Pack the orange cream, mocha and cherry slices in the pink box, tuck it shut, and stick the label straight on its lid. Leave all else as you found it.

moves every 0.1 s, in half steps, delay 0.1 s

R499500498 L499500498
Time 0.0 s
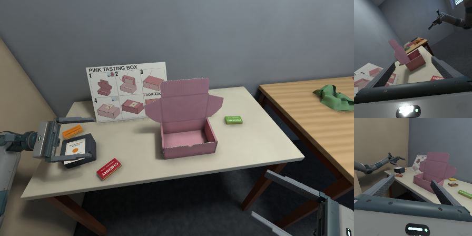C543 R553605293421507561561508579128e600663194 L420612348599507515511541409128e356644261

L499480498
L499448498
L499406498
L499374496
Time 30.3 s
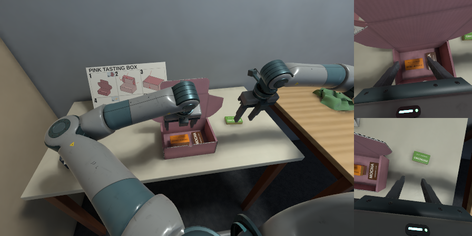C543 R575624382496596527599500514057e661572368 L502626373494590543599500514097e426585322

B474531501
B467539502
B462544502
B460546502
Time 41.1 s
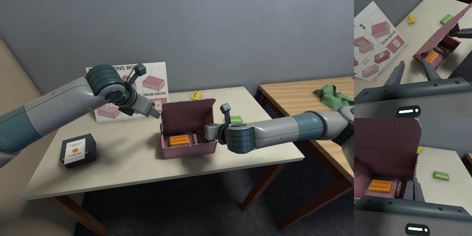C543 R537626375491560579599502511002e628585329 L474599371524581554583513445060e394568283

L544450543478566518500
L575464531478564518500
L599476524480564516500
L618484516478564518500
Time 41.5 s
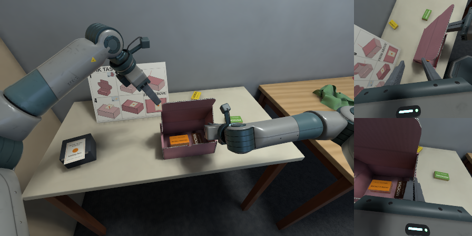C543 R537626375491560579599502511002e628585329 L479589379532589531554509417060e409561295

L622490511481562518500
L603500487484548516500
L574514463490532510500
L541530447496516505500
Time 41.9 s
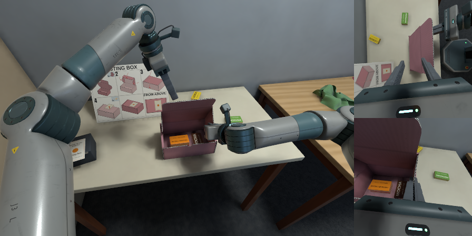C543 R537626375490560579599502511002e628585329 L498587381530595508521502402060e435555308

L519542443498508501500
L509554450e460528491
L506564459e464530493
L503566473
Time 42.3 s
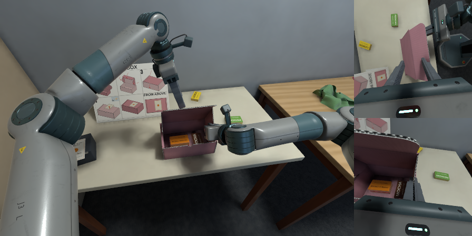C543 R537626375490559580599502511002e628586329 L504593372529596504514500401060e433558308

L501560484
L500542493
L499524496
hold
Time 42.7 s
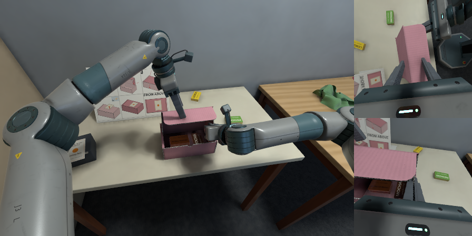C543 R537626375490559580599502511002e628585329 L504601369529596504513500401059e429562307

hold
hold
R505514475497500499540
R514526454496500501540e509506496
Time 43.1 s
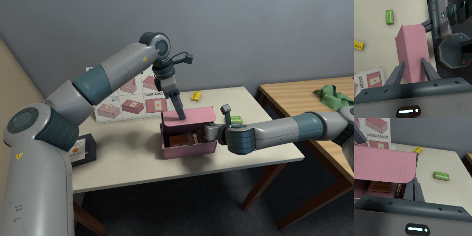C543 R537626375490560580599502511002e628585329 L504602369529596504513500401059e429563307

R551520443487498502540
R588504459476496504519
R610488497463494506500
R602482539454490510500
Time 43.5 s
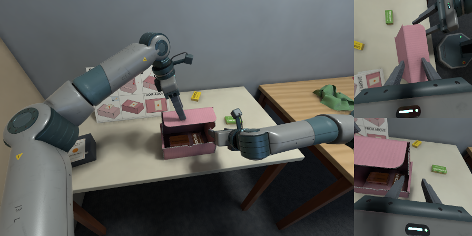C543 R547628368488566574599504512060e636585326 L504602369529596503513500401060e429563307

R560486583452490511500e571466458 Le504504502
R514494615455490512500e505478497 L498506501
R476502631459490511500e450482530
R457510634462492512500
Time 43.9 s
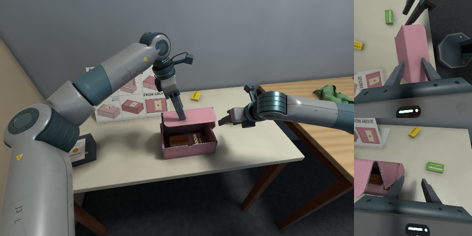C543 R556627379481581556598513515060e650581318 L504602369529596503513500401060e429563307

R441518619464492511500
R427524602465492509500
R405536573464490508500
R383550542462490509500
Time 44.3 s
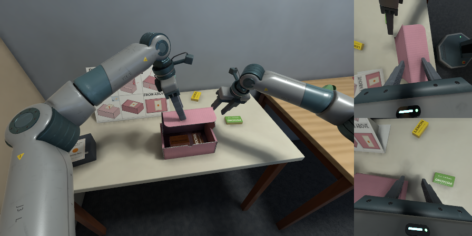C543 R547629402472591532596524516060e634580327 L504603369529596503513499401060e429563307

R363560510462492509500
R353566485462492509500
R356566468464492508500
R367560458469492507500
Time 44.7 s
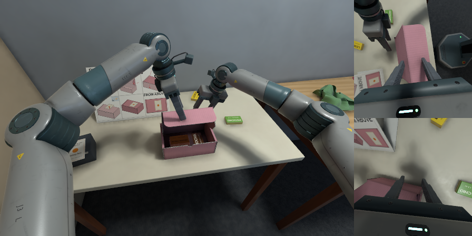C543 R524639405466594509593533514060e607584335 L504603369529596503513499401060e429563307

R400546455476494504500 L498512501
R443528457 L499526506
R481512465 L497544509
L497560514
